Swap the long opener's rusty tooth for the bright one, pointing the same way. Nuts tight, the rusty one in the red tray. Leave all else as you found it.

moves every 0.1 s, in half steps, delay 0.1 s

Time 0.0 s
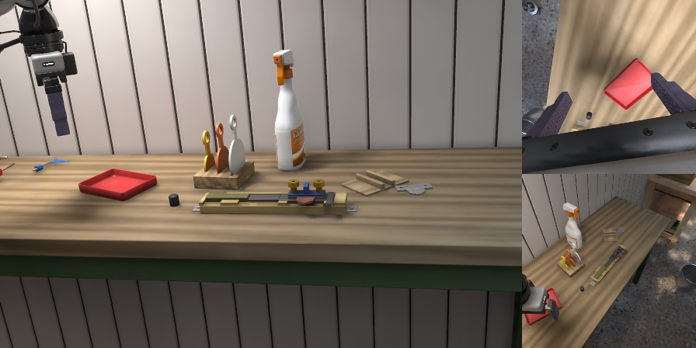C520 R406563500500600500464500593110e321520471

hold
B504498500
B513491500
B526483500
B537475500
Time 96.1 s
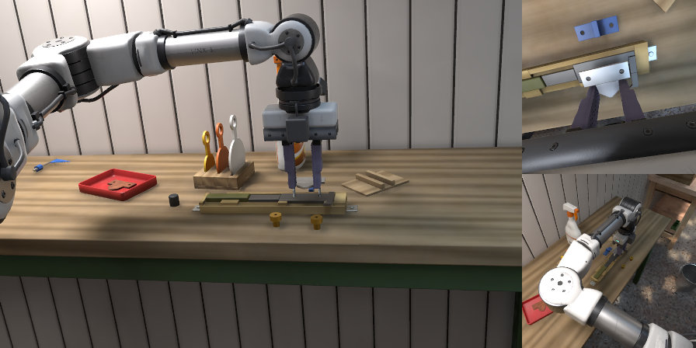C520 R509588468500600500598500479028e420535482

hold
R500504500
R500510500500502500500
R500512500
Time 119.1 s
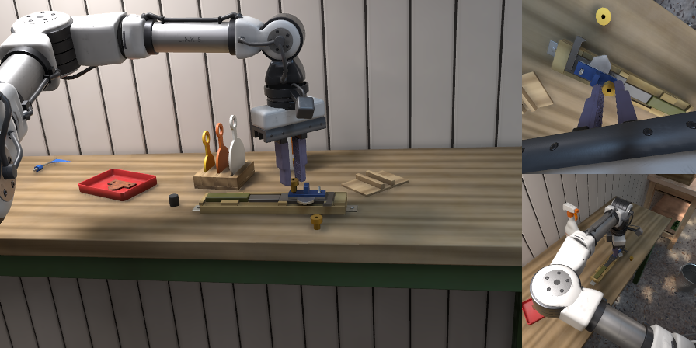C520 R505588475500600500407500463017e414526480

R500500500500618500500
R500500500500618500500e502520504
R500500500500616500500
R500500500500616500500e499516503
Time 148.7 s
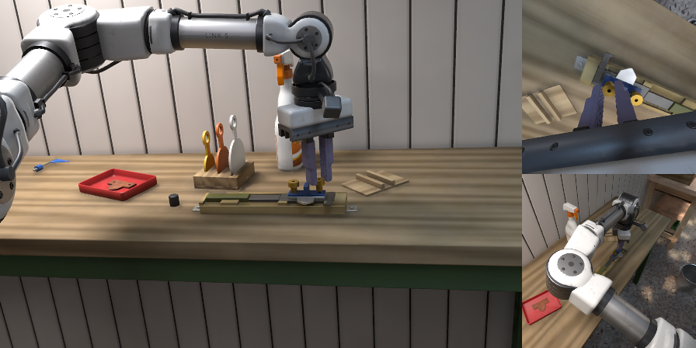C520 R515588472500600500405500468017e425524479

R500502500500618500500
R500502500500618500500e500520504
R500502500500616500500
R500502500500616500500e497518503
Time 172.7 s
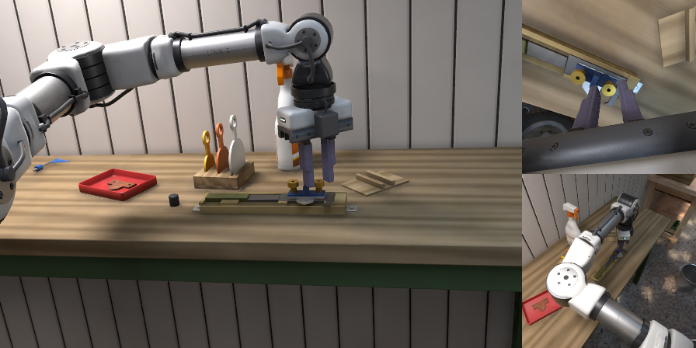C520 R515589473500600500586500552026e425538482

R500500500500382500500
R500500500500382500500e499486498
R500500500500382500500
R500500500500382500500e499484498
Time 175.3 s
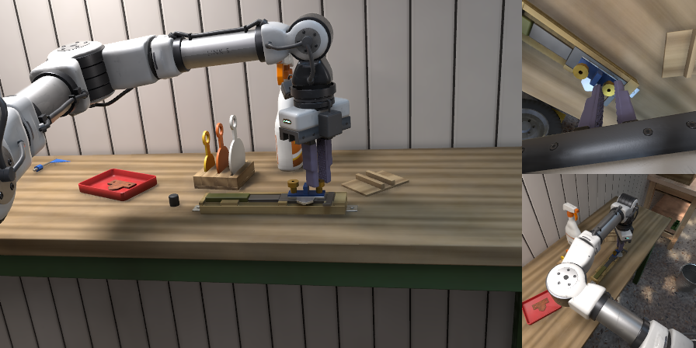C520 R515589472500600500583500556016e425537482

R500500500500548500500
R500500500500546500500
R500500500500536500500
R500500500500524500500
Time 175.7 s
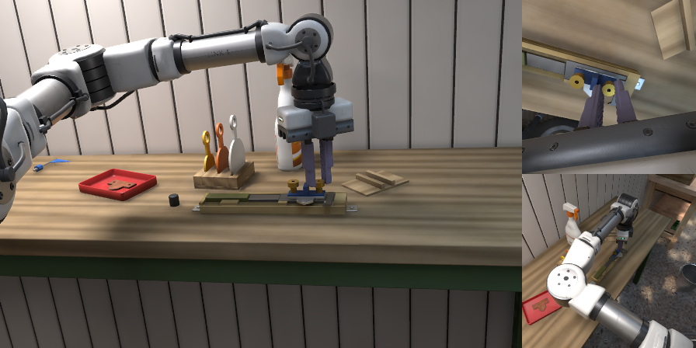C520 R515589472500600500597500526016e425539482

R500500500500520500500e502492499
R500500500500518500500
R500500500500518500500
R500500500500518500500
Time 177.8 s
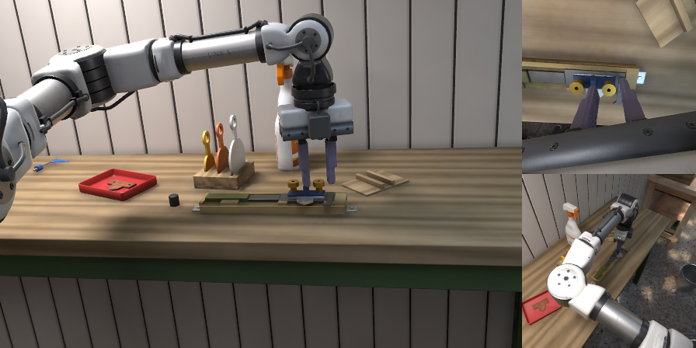C520 R515589472500600500600500508029e425539482

R499440498e500464496
R494428496e498458495
R487418491e493460494
R480420485e488456492
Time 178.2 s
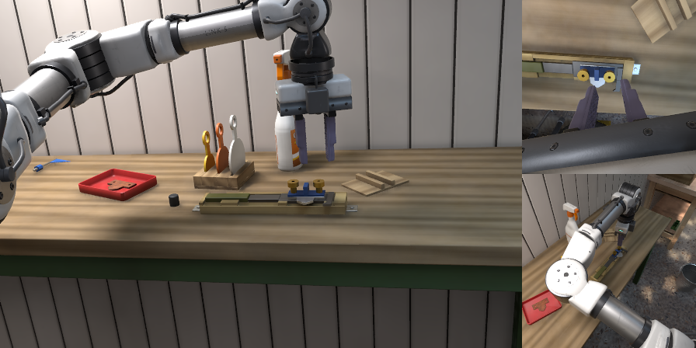C520 R514575472500600500600500508046e425530481

R470436478e475442489
R464454473e460446489
R464474474e464470494
R476492480
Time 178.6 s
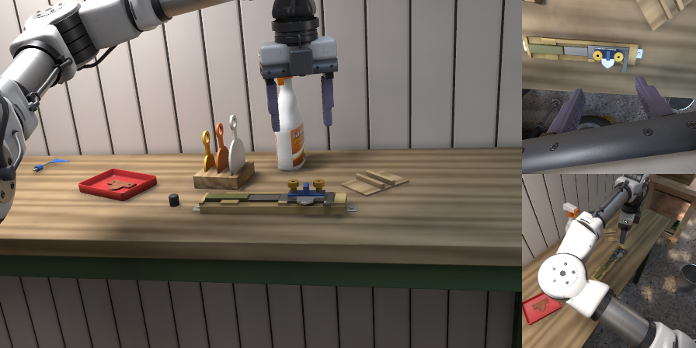C520 R509563468500600500600500508069e420521479

R489500490
hold
hold
hold
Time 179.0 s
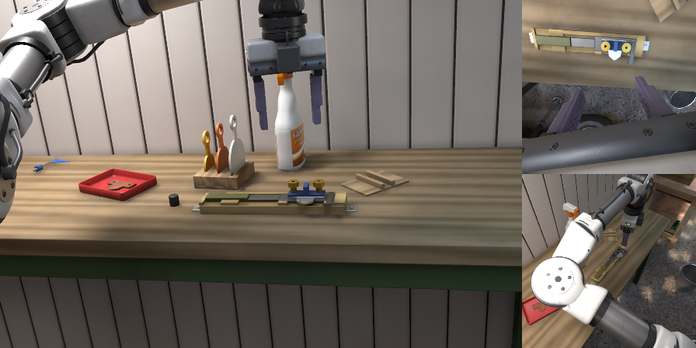C520 R505562465500600500600500508069e417520479

hold
hold
hold
hold
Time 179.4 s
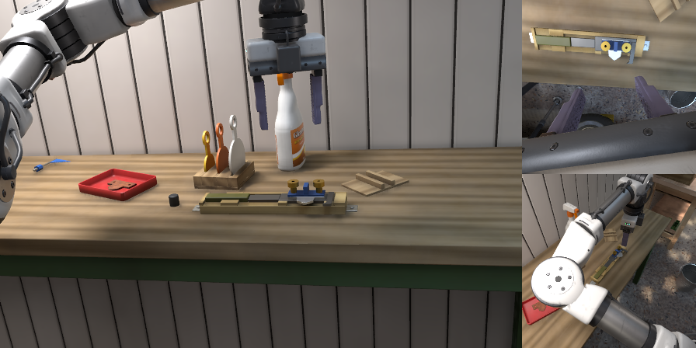C520 R505562465500600500600500508069e417520479

hold
hold
hold
hold
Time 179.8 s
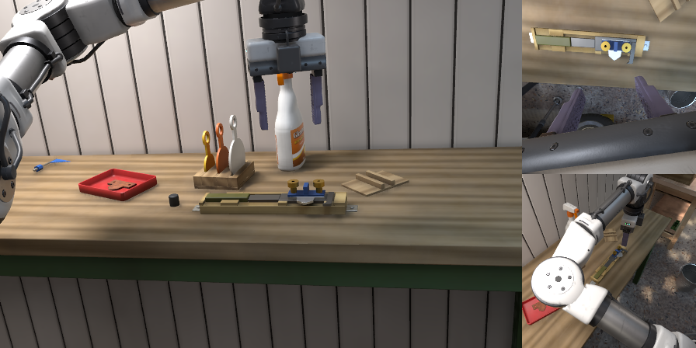C520 R505562465500600500600500508069e417520479

done
